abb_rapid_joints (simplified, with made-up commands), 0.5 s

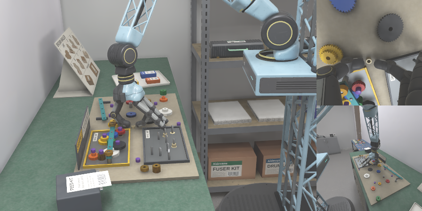R joints 9 47 34 112 -38 38 -121, 618 189 24, -9 2 -100, -98 18 9, 20, tips 0 -23 158, 30 119 162, 0 21 160, -30 124 157. Torso joints 522. Base. Camera 407 1512 639, 8 -92 -37, -100 -7 -3
MoveAbsJ [9.3,47.0,34.4,111.7,-37.6,37.9,-120.7], v10, fine, tool0;
g_MoveTo 20.2;
Set_thumb [0.0,-22.9,158.3];
Set_index [30.3,118.9,162.2];
Set_middle [0.0,20.6,160.3];
Set_ring [-30.3,124.3,157.0];
Set_torso [522.0];
Set_base [0.0,0.0,0.0];

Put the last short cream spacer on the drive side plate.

g_MoveTo 11.1;
Set_thumb [0.0,-17.9,158.3];
Set_index [30.3,124.8,156.5];
Set_middle [0.0,15.6,160.3];
Set_ring [-30.3,124.4,156.9];
Set_base [0.1,0.0,0.0];
